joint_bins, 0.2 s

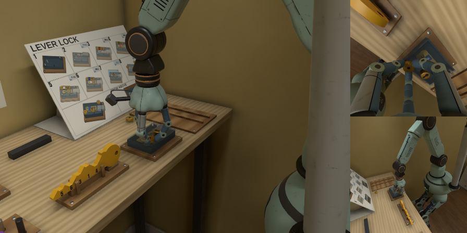R joints -19 20 121 -5 31 86, 373 136 53, 0 0 -100, 46 -89 0, 19, tips 0 -18 145, 15 9 145, -15 9 145. Torso joints 278. Base. Camera -184 575 442, 66 -63 -42, -69 -72 0

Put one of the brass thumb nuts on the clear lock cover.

128 128 128 127 128 215 7 128 128 128 128 128 128 128 128 128 128 128 128 128
